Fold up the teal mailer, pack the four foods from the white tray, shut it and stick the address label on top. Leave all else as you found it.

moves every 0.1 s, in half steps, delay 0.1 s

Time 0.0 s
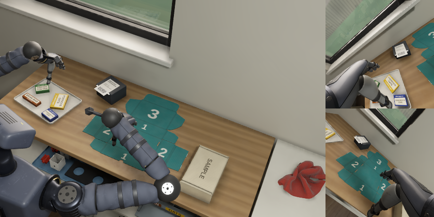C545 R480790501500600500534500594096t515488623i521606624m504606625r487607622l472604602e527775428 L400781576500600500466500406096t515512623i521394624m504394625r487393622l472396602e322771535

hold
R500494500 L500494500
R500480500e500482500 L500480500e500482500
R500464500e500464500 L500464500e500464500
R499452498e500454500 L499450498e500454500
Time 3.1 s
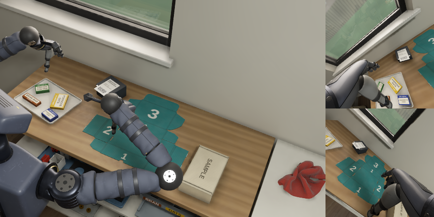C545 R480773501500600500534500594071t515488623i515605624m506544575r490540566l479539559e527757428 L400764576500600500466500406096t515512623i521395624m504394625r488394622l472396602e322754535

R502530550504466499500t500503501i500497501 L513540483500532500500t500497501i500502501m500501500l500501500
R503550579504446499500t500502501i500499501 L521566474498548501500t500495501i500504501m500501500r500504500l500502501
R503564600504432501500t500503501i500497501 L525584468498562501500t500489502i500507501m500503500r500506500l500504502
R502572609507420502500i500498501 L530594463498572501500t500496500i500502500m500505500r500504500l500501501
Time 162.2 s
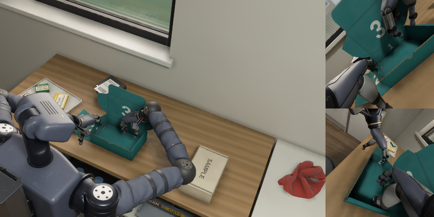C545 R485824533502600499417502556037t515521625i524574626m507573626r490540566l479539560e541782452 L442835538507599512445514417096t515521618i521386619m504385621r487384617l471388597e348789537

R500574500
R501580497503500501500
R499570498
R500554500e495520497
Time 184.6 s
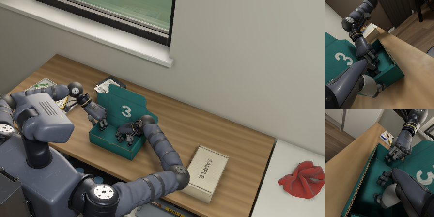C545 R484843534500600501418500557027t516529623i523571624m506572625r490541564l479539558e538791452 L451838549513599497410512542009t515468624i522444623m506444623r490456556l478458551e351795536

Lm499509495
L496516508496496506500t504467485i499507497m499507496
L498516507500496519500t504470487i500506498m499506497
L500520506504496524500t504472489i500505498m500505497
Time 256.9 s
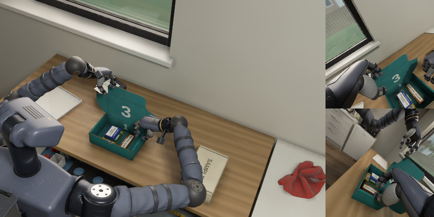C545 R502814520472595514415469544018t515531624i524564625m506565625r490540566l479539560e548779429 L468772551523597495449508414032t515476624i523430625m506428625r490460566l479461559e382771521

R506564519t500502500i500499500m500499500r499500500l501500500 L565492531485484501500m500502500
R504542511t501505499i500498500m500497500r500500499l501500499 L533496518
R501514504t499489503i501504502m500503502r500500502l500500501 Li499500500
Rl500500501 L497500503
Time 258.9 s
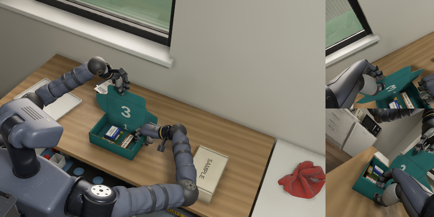C545 R502828524471594517416466542019t515530624i523564625m507564623r490540566l479539560e545785432 L479782556523597488458499409004t515463625i524444626m506444626r490460566l478461560e390773518

L503504501502498499500t500495499
L496506487520498491500t501491497i499505498m500503498r500500499l500500499
L486512471542500482500t502484493i498508496m499506496r500500497l501500497
Rm499501504 L480518458555500476500t502479491i497510495m499508495e417566498
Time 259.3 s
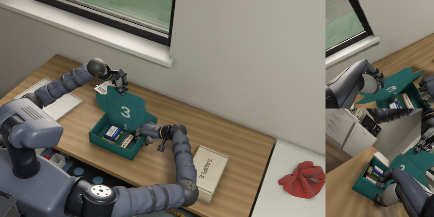C545 R502828524471594517416466542018t515530624i523563625m507564625r490540566l479539560e545785432 L478782554527596499459510409000t515461625i524447626m506447625r490460565l478461559e383779519

L479524454560500472500t502481492r500500497l501499497
Rm499501504 L482532458560502472500t502483493r500500497
L485540467559502474500i497512495r500500497l500500498
Rm500501504 L492548482557500475500r500500497l500500498
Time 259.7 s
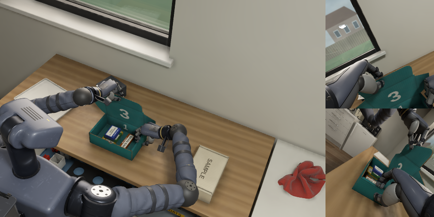C545 R502828524471594517416466542018t515530624i523563625m506564625r490540566l479539560e545785432 L474784545546580538466556425000t516458623i524445626m506446625r490460561l479460556e368795515

L498556494557500475500e457582453
Rm500502504 L503562509553500476500t501485494i498513495r500499497l500499498e467576450
L509570522551500477500e482572447
Rm501502504 L521576546548498480500e503556457
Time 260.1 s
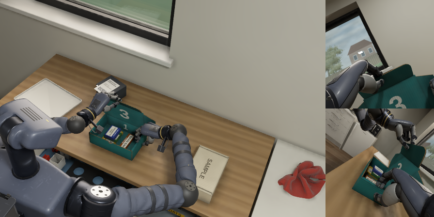C545 R502828524471594517416466542018t515530624i523563625m506564626r490540566l479539560e545785432 L473788543560546566481588456000t516455622i524443627m506443626r490459558l479460553e361810505

L528574560547498482500t501489496i497512496m500510496l500499499e523532475
L524554547532500487500t501494498i499503499m500504499l500500499
L514534523513502496500t501498499i500498500m499500500r500500501l500500501
L502510499497502503500t501499499i500497500m499498500
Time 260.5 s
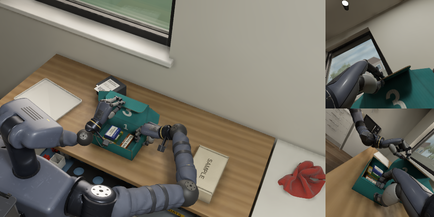C545 R502828524471594517416466542018t515530624i523563625m507563626r490540566l479539560e545785432 L477797551563518575493598483000t516458624i524444627m507443626r491459557l478459552e365814502

L496498487487500506500t501497498i500500501m500501499
Rm500503503 L492490484484500508500t500499499i500499500m500501499
L493488485482500510500t500502499i500498499m500499499
L497490491478500511500t499513501i500490497m500492499r500500502l501501502
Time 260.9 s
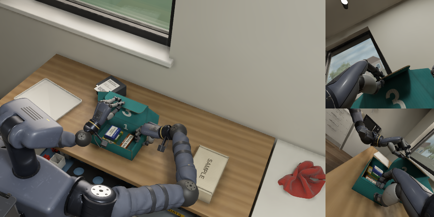C545 R502828524471594517416466542018t515530624i523563625m507564625r490540566l479539560e545785432 L475795547563526573489596475002t516458623i524441628m506440626r491459558l478459553e362814502

L498488494475500513500t499508501i500495497m500499499r500502503l501502503
L498484494474500511500t499512502i499490496m500492499r500502503
L494482487474500511500t500506501i499497499m500495499r500500502l500501503
L484476465475500513500t500509501i499495501m500490499r500500502e496474520
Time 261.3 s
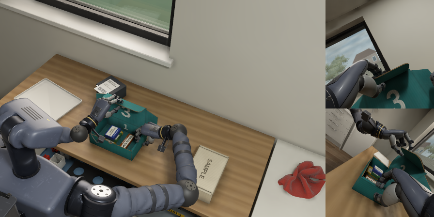C545 R503828524471594517416466542018t515530624i523563625m507564625r490540566l479539560e545785432 L474792544560543567481589459023t515470624i524431624m506432625r491461562l479461556e361811504

L476466445477500512500m500496500r500500502e494474519
Rm499502504 L472470459475504513500t500506500i500498501r500500502l500500502e490470520
L471480489469508514500t500505500i500498500e481460525
L463488523461516517500r499499501e453440530
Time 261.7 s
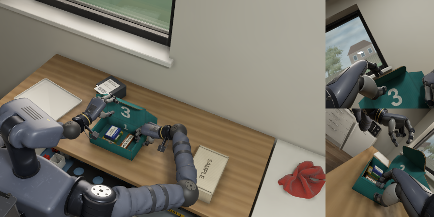C545 R503828524471594517416466542018t515530624i523563625m506564625r490540566l479539560e545785432 L468786534556560557473579444035t515477624i523428626m506426625r491461564l479461559e359804509

L451494543456524519500r499499501
L440496555454528519500t500502500i500499500m500499500r500499501
L437498559454530519500
Rm500502504 L438498560454530519500r500500501e434426505
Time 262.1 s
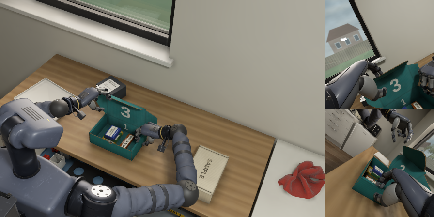C545 R502828524471594517416466542018t515530624i523563625m506564625r490540566l479539560e545785431 L457785541553581526453554430039t515480624i523426625m506426625r490460565l479461559e342787513

L438498562456528519500t500501500i500498500m500498500e463450502
L437500565455526517500t500501500e484464503
L444506567456520512500t500502500
L458522564461508504500t500501500
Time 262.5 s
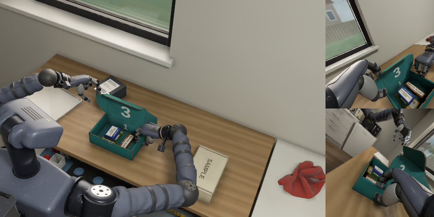C545 R502828524471594517416466542018t515530624i523563625m506564625r490540566l479539560e545785432 L442784553544589489434524429042t515482624i523424625m506424625r490460566l479461559e337779514

L475546565467496496500t500501500i500499500m500499500
L486574574467486490500
L491596583468478485500t500501500
L496608583471472482500
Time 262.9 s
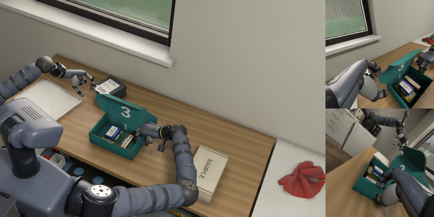C545 R502828524471594517416466542018t515530624i523563625m506564625r490540566l479539560e545785432 L437794566549582469438508422044t515483624i523423625m506423625r490460566l479461559e341784514

L496606577475470481500t500502500i500499500m500499500
L498594564482472483500t500501500
L501572548487478487500
Rm500503504 L504538526494488494500
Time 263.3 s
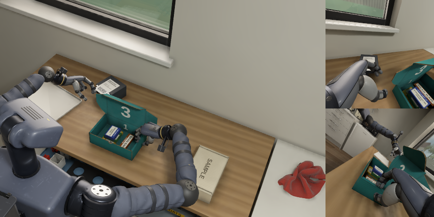C545 R502828524471594517416466542018t515530624i523563625m506564625r490540566l479539560e545785432 L436814580565569468455501411047t515484624i523422625m506422625r490460566l479461559e346794512

hold
hold
hold
hold
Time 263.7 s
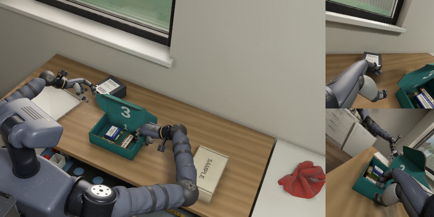C545 R502828524471594517416466542018t515530624i523563625m506564625r490540566l479539560e545785432 L436816581567567469458500409047t515484624i523422625m506422625r490460566l479461559e346794512

hold
L504508507
L506510511
hold
hold
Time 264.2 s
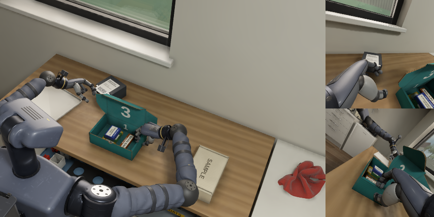C545 R502828524471594517416466542018t515530624i523563625m506564625r490540566l479539560e545785432 L437817582567567469458500409047t515484624i523422625m506422625r490460566l479461559e347794512

hold
L535488529500498500500
L568476547
L588494517e566482522
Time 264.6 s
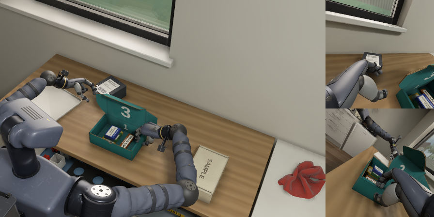C545 R502828524471594517416466542018t515530624i523563625m506563625r490540566l479539560e545785432 L441814585568567469458501409047t515484624i523422625m506422625r490460566l479461559e355792515

L578524474e526506502
L537528452e482520489
L498516450t500501500i500499500
L483508449
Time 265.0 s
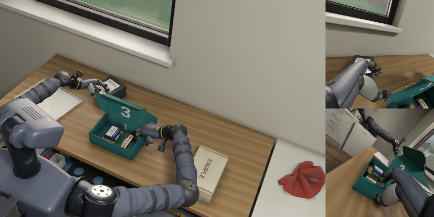C545 R503828524471594517416466542019t515530624i523563625m506565625r490540566l479539560e545785431 L452817580567567469458500409046t515484624i523422625m506422625r490460566l479461559e354794514

Rm500502504 L490502444t500503500i500499500m500499500
L510492446
L528484451t502505500
L540480462
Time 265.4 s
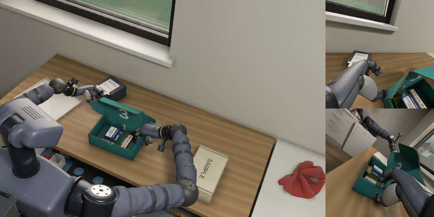C545 R502828524471594517416466542019t515530624i523563625m507565626r490540566l479539560e545785432 L451815568568567470459501409046t513483624i523421625m506421625r490460566l479461559e346795511

L541480472t502500500i500503500m500503500
L539484483t502493500r500500499
Rm499499502 L533488491t502484498i500508499m500507499r500500497l501499498
Rm499498502 L527492498t503475494i499513498m500512497
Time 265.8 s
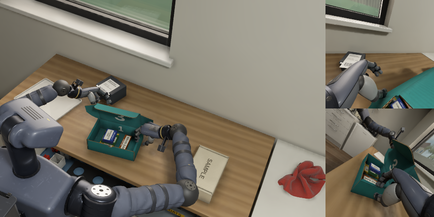C545 R502828524471594517416466542020t515530624i523563625m507567626r490540566l479539560e545785432 L458811562568567469458501409038t515478624i523424625m506424625r490460566l479461559e349794512

L521494501t503476492i499515497m500514496r500500497l501499497
Rm499497502 L518498504t502481493i499513497m499512497r500500497
Rm499496501 L515500506t500494499i500507499m500506499r500500497l500500498
L513500506t500498501i500504500m500505500r500500497l500500498
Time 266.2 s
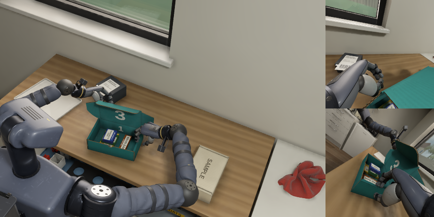C545 R502828524470594517416466542020t515530624i523563625m506567626r490540566l479539560e545785432 L462809561568567469458500409000t517451616i522441622m506440621r490460562l479460556e352794513

Rm499495501 L513500506t500502502m500502501r500500497l500500498
L513502506t500496500i499506499m500504500r500499497l500499498
Rm500495501 L511504509t498515507i501497503m500497504r500500507l500501505
Rm500494501 L511504509t498512505i501495502m500495503r500500507
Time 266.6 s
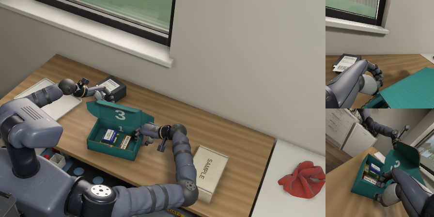C545 R502828524470594517416466542020t515530624i523563625m506566626r490540566l479539560e545785432 L464808561568567469458500409000t517452619i523442624m506443622r490459559l479460553e354794514

L511502509t499512504i501498501m500497502r500500504l500500503
Rm499493501 Lt500506501r500500502l500500502
hold
Lt500496500i500504500m500503500
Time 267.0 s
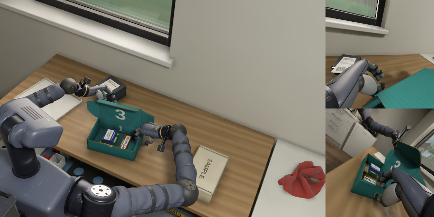C545 R502828524470594517416466542019t515530624i523563625m506566626r490540566l479539560e545785432 L465808562568567469458500409011t515465624i524440625m506439625r490460565l478461559e355793514

Rm500493500 Lt500496500i500505500m500504500
Lt500496500i500505500m500504500
Lt500496500i500505500m500504500
Li500505500m500504500
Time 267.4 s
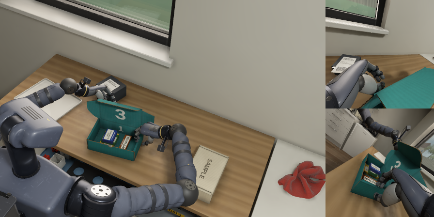C545 R502828524470594517416466542019t515530624i523563625m507565625r490540566l479539560e545785432 L465808562568567469458500409002t515462624i524445625m506444625r490460566l478461560e355793514

L504504505t500496500i500504500m500504500
Rm499493500 Lt500499500i500501500m500499500
Lt501492497i499505498m500503498r500500499l501500499
Lt502480492i497511496m499509496r500500497l501500497
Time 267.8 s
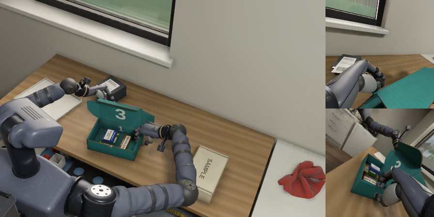C545 R502828524471594517416466542019t515530624i523563625m506565625r490540566l479539560e545785432 L465808562568567469458500409000t515459624i524448626m506446625r490460566l478461560e355793514

Lt504471485i495516493m499514493
Lt503479490i496512495m499510495r500500497l501500497
Rm500492500 Lt502485493i496508496m500506496
Lt501495497i497503498m501502499l500500499
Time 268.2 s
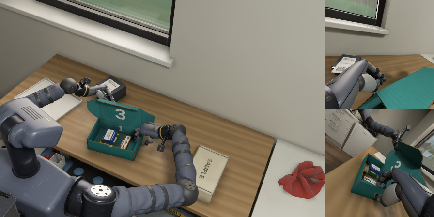C545 R502828524471594517416466542019t515530624i523563625m506565625r490540566l479539560e545785432 L465808562568567469458500409000t515450621i524452625m504451623r490460563l479461556e355793514

Lt500506501i501496501m501496501r500500502l500500502
Lt499514502i502491501m500492502r499499503
Lt498514502i502492501m500492502r499499503l500500502
Lt498513503i501494501r500500502l500500502
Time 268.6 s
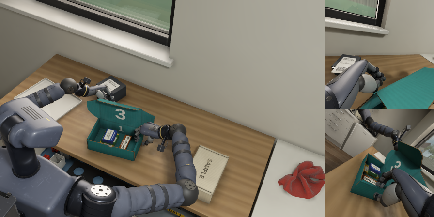C545 R502828524471594517416466542019t515530624i523563625m507565625r490540566l479539560e545785432 L465808562568567469458500409000t515457622i525445626m505446624r490460564l479461558e355793514

L503506503t500509502i499495501m501495501
L501506504t501507502i499497500
L499506504t501507501i499496499m501496500
L497504503t501506501i499496500m500496500
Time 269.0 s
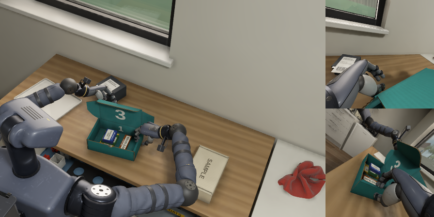C545 R502828524471594517416466542019t515530624i523563625m507565625r490540566l479539560e545785432 L465808562568567469458500409014t514468624i525439626m506439626r490460566l479461559e355793514

L497504503t501505500i499497500
L497504503t501506500i499496500m500496500e490494501
L496506501
Rm499491500 L494504502t501506500i500495500m500495500
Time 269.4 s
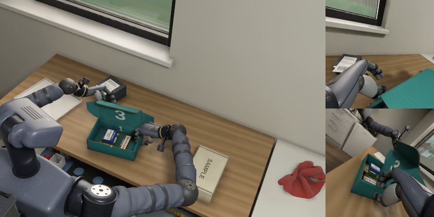C545 R502828524470594517416466542019t515530624i523563625m507565625r490540566l479539560e545785432 L463808562568567469458500409025t516475625i524435626m506435626r490460566l479461559e353793514

L494504502t500505500
L495504504t500507500i500495500m500495500
L493504504
L487502506t499509499i500494499m500494499
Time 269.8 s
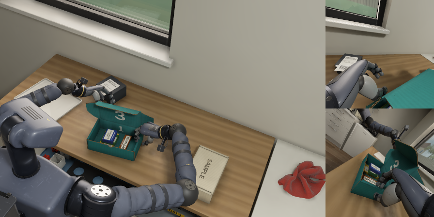C545 R502828524470594517416466542018t515530624i523563625m506564625r490540566l479539560e545785432 L461808561568567469458500409035t516479625i524429626m506429626r490460566l479461559e351793514

Rm499491500 L482500508t499507499i500497499m500497499
L475498513t499510499i500495500m500495500
L465496516t499509499i500496500m500496500
L442492528
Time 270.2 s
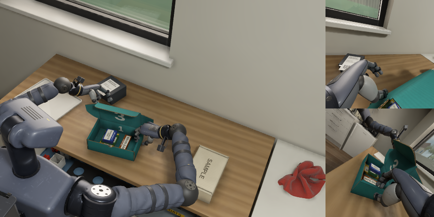C545 R502828524470594517416466542018t515530624i523563625m506564625r490540566l479539560e545785432 L456807563568567469458500409048t516486624i524424625m506424625r490460566l479461559e347792513

L427488535t499504500
L449492525t499502501i500499500
L485500511t499500501
Lt500499501
